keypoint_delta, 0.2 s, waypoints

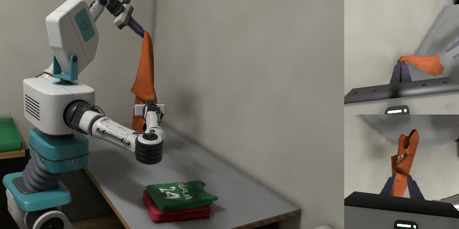R -84 406 1600, -13 12 98, -99 6 -14, 40. L -124 98 1752, 70 61 37, -13 62 -78, 3. Base. Camera 725, 2 27 96, 100 -8 0

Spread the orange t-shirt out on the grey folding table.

R499502497504499499504497501 L505500503503495504498503499
